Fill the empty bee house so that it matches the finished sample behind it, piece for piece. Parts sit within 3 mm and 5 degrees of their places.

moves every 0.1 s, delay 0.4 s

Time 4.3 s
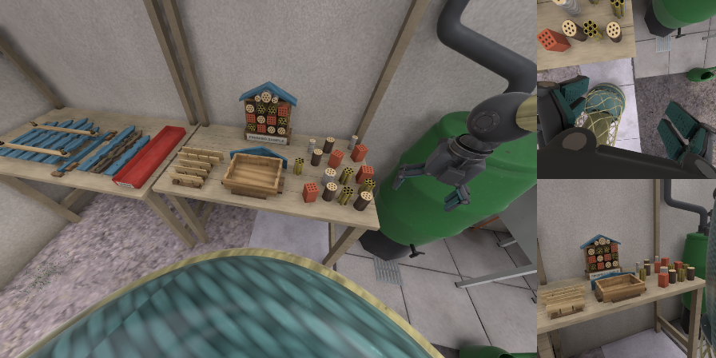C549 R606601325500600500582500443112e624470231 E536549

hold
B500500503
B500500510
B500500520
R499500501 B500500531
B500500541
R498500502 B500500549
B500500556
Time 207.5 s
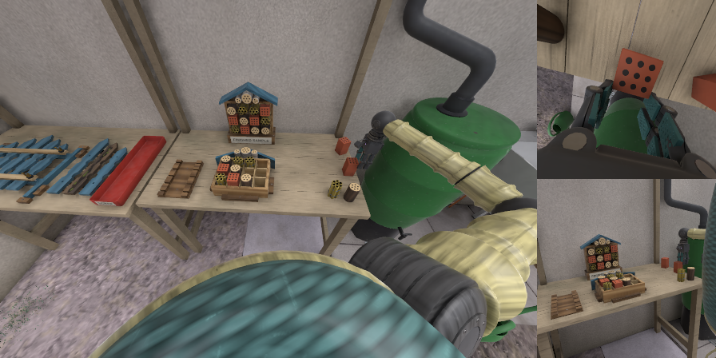C549 R616662417501600500508500600052e661604305 E474549

R475494497
R461489496e498488513
R451486494e497483517
R445483494e495476522
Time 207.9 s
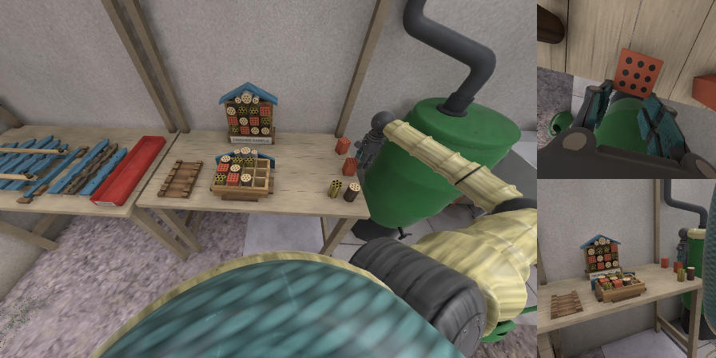C549 R614662416501600500508500600052e661603305 E474549

R443483494500499501500
R442484494
R443484494
R443483495
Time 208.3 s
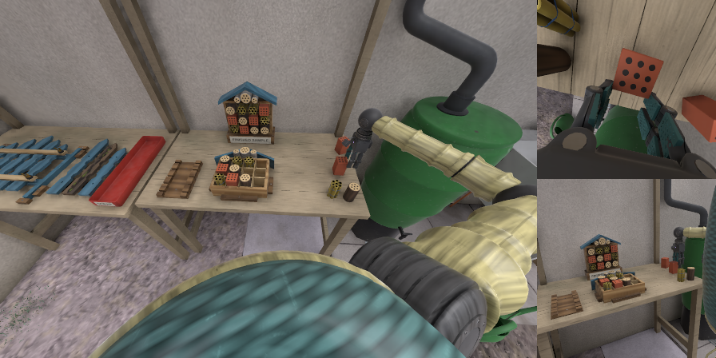C549 R598658413501600500508500600052e658597309 E474549

R444484495
R444484496
R444485496500499501500
R445485496e472469526
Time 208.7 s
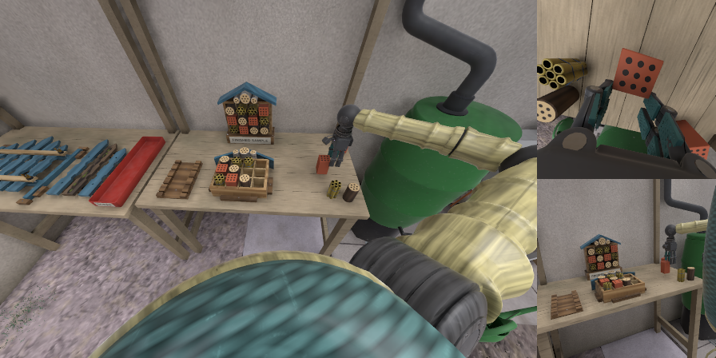C549 R574652410501600500507500600052e653576323 E474549

R446486496e472476524
R448487497e472479522
R449487497e469479522
R451487498e468481521
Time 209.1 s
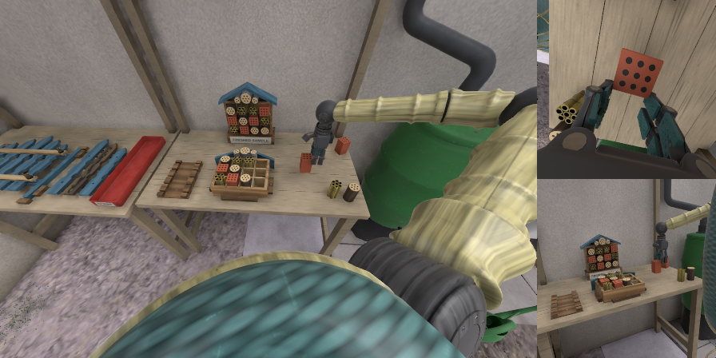C549 R549645408502600500506500600052e638544343 E474549

R452487499e465481521
R453488499e462481520
R449487497e459482520
R444484494500499501500e457482519
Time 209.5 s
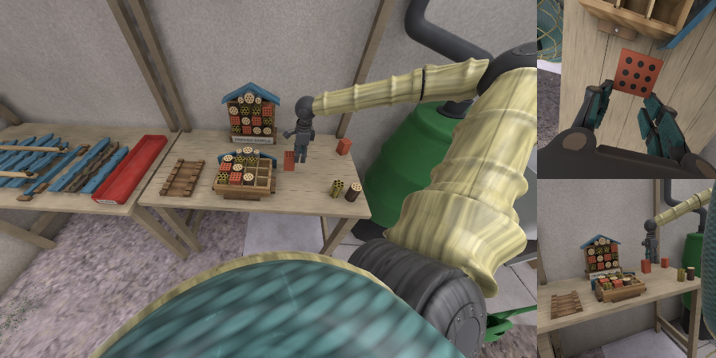C549 R534640408502600500506500600052e631535354 E474549

R442485493e455483518
R443489493e455485516
R449494495e458490515
R468509498e470500513
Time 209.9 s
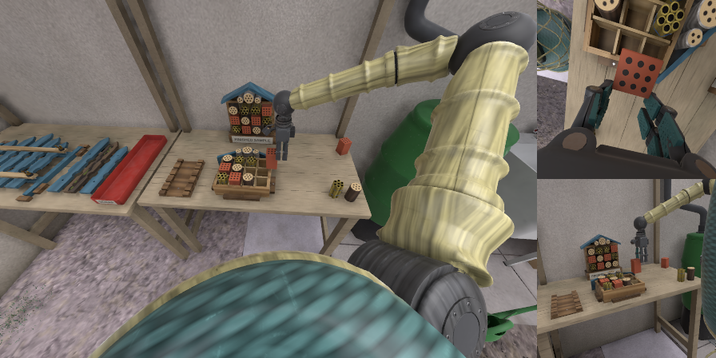C549 R511635407501600500506500600052e612526362 E474549

R487523500e483510511
R497524500
R499515500
R500506499
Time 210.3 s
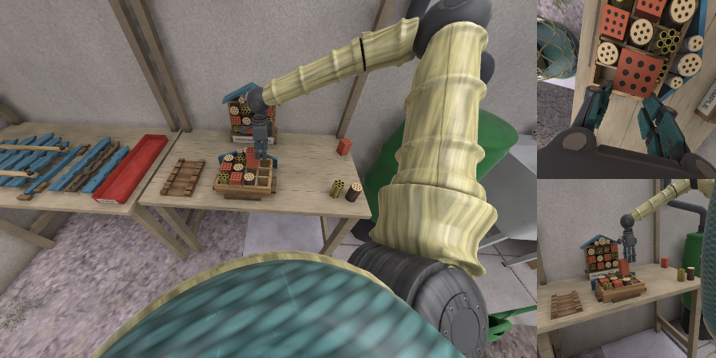C549 R491632405502600500506500600052e593519371 E474549

hold
hold
hold
hold
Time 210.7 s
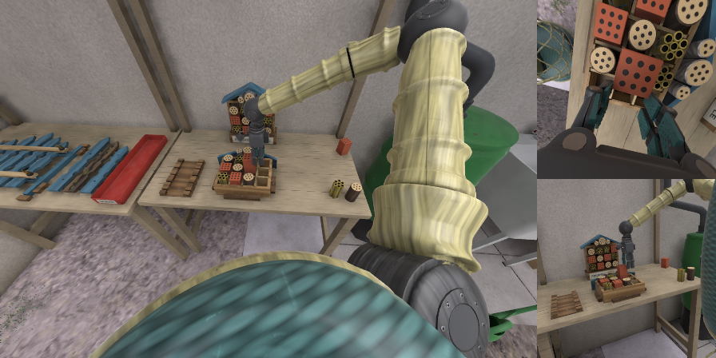C549 R488641404501600500506500600052e587522374 E474549

hold
hold
hold
hold
R500498500
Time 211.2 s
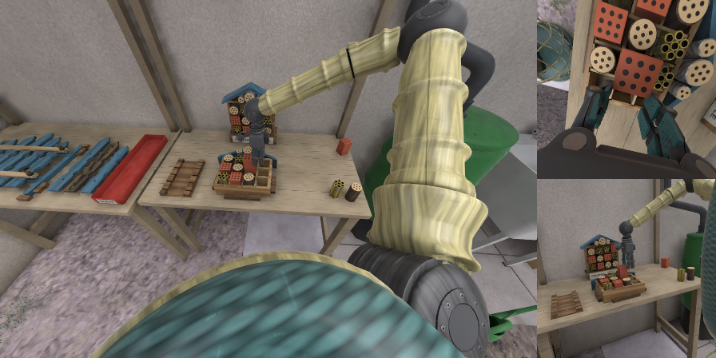C549 R489641405501600500506500600052e587522374 E474549

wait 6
R499501499501500501500
R499505498501500502500
R500508498
R500511499
R500513500
R499515500e496509505
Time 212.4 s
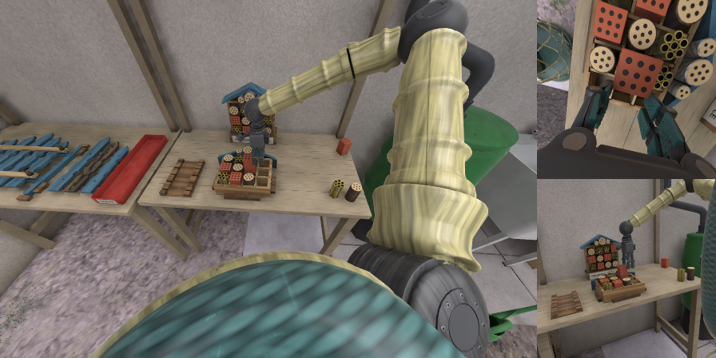C549 R488642405500600501506499600052e587523374 E474549

R499516499e496510505
R500516499e494509505
R500515499e494509505
R499514500e496507504
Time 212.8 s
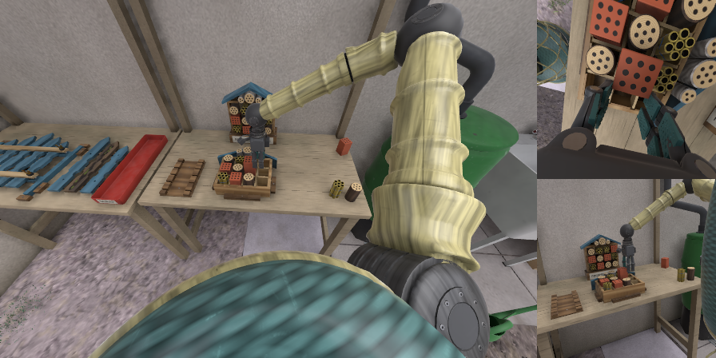C549 R489646404500600501506499600052e586524375 E474549

R499512500e495508504
R500509499e497507503
R500505499
R500503499
